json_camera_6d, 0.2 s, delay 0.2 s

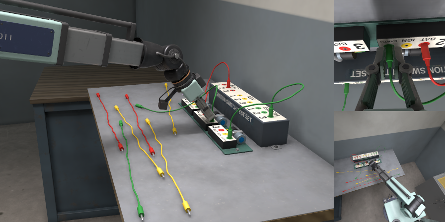R 128 9 1177, 56 69 45, -27 -36 89, 11. Base. Camera 478, 0 -94 -35
{"arm": {"position": [0.128, 0.009, 1.177], "rotation": [-0.781, 0.624, 0.018, -0.267, -0.360, 0.894], "gripper": 0.011}, "base": [0.000, 0.000, 0.000]}

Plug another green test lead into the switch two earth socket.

{"arm": {"position": [0.129, 0.006, 1.176], "rotation": [-0.799, 0.602, 0.005, -0.264, -0.357, 0.896], "gripper": 0.000}, "base": [0.000, 0.000, 0.000]}
